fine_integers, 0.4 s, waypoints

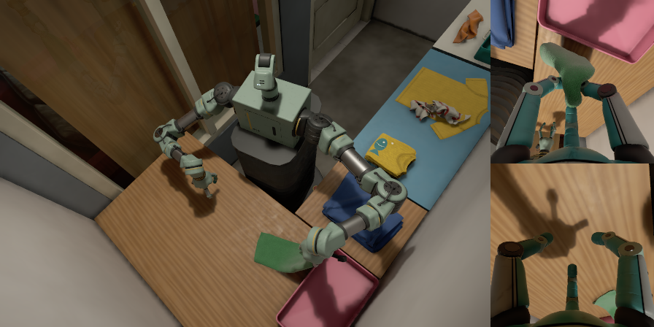R 387 -191 879, 0 -1 -100, -30 95 -1, 68, tips 0 -42 147, 36 21 147, -36 21 147. L 472 384 1063, 1 -11 -99, 78 62 -6, 6, tips 0 10 147, 13 -8 145, -5 -5 147. Base. Camera 674 439 2204, -32 -35 -88, -50 85 -16
38653,-19115,87912,4723,-31056,131,6757,0,-4156,14655,3624,2113,14699,-3620,2098,14684,47157,38373,106267,13404,27733,-1399,551,0,979,14670,1255,-785,14484,-542,-543,14694,0,0,0

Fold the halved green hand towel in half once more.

38645,-19098,87922,4724,-31058,120,6764,0,-4183,14677,3610,2115,14706,-3646,2104,14680,47858,33500,111506,13088,27069,-2809,2919,0,-1787,12791,-1724,994,12110,2612,1497,11605,11,2,-2
